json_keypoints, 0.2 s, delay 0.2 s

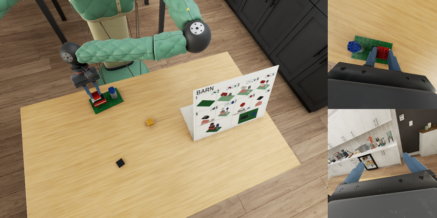R 688 -381 678, 99 15 -7, 14 -98 -14, 110. L 552 -215 100, 48 6 -87, 13 -99 0, 30. Camera 1038 -111 857, -35 21 -91, 39 92 6
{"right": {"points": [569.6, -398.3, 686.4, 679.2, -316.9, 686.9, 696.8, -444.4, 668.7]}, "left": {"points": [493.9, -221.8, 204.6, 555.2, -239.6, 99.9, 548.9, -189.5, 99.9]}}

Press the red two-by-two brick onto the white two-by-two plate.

{"right": {"points": [569.7, -398.5, 686.2, 679.2, -317.1, 686.7, 696.9, -444.6, 668.6]}, "left": {"points": [494.0, -221.7, 195.2, 554.2, -234.2, 90.3, 549.3, -195.1, 90.3]}}
